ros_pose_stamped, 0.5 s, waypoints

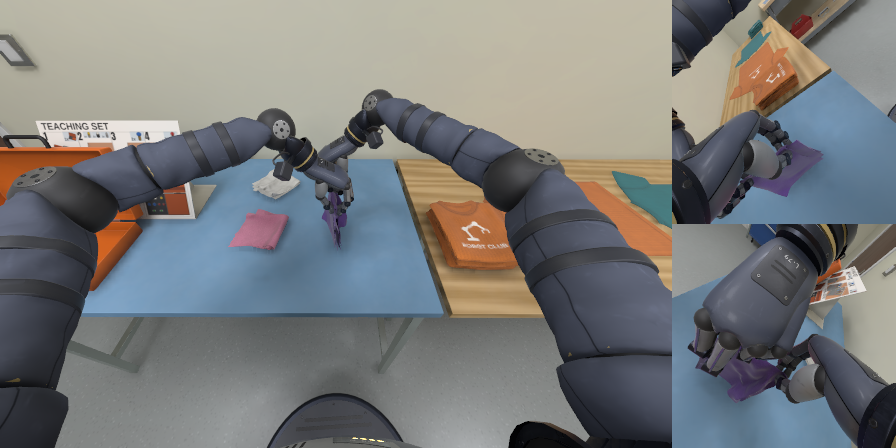R 641 -20 156, 0 0 -100, 2 100 0, 0, tips 16 41 122, 24 56 124, 7 56 124, -10 43 56, -22 41 51. L 542 -20 156, 0 -1 -100, -1 100 -1, 1, tips 16 -43 121, 23 -60 124, 6 -58 124, -10 -43 56, -22 -42 51. Base. Head -3 46. Camera 131 -4 528, 70 -4 -72, -5 -100 0
right_pose: {position: {x: 0.6413, y: -0.0195, z: 0.1559}, orientation: {x: -0.012, y: -1.000, z: 0.001, w: 0.002}}
right_gripper: {position: 0.0000}
right_thumb: {thumb_x: 0.0163, thumb_y: 0.0414, thumb_z: 0.1222}
right_index: {index_x: 0.0238, index_y: 0.0559, index_z: 0.1244}
right_middle: {middle_x: 0.0066, middle_y: 0.0562, middle_z: 0.1239}
right_ring: {ring_x: -0.0098, ring_y: 0.0427, ring_z: 0.0555}
right_little: {little_x: -0.0221, little_y: 0.0414, little_z: 0.0509}
left_pose: {position: {x: 0.5419, y: -0.0198, z: 0.1560}, orientation: {x: -0.005, y: 1.000, z: -0.006, w: 0.002}}
left_gripper: {position: 0.0011}
left_thumb: {thumb_x: 0.0157, thumb_y: -0.0428, thumb_z: 0.1214}
left_index: {index_x: 0.0226, index_y: -0.0596, index_z: 0.1238}
left_middle: {middle_x: 0.0056, middle_y: -0.0581, middle_z: 0.1236}
left_ring: {ring_x: -0.0104, ring_y: -0.0427, ring_z: 0.0561}
left_little: {little_x: -0.0220, little_y: -0.0420, little_z: 0.0509}
base: {forward: 0.0000, left: 0.0000, turn_left: 0.000}
head: {pan: -0.051, tilt: 0.800}

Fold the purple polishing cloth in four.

right_pose: {position: {x: 0.6356, y: 0.0239, z: 0.1596}, orientation: {x: -0.012, y: -1.000, z: -0.001, w: 0.002}}
right_thumb: {thumb_x: 0.0161, thumb_y: 0.0495, thumb_z: 0.1192}
right_index: {index_x: 0.0220, index_y: 0.0518, index_z: 0.1232}
right_middle: {middle_x: 0.0061, middle_y: 0.0531, middle_z: 0.1226}
right_ring: {ring_x: -0.0099, ring_y: 0.0427, ring_z: 0.0556}
right_little: {little_x: -0.0217, little_y: 0.0417, little_z: 0.0514}
left_pose: {position: {x: 0.5359, y: 0.0236, z: 0.1604}, orientation: {x: -0.005, y: 1.000, z: -0.001, w: 0.002}}
left_gripper: {position: 0.0000}
left_thumb: {thumb_x: 0.0164, thumb_y: -0.0478, thumb_z: 0.1194}
left_index: {index_x: 0.0223, index_y: -0.0571, index_z: 0.1230}
left_middle: {middle_x: 0.0056, middle_y: -0.0551, middle_z: 0.1224}
left_ring: {ring_x: -0.0101, ring_y: -0.0425, ring_z: 0.0563}
left_little: {little_x: -0.0215, little_y: -0.0416, little_z: 0.0512}
base: {forward: -0.0001, left: 0.0000, turn_left: 0.000}
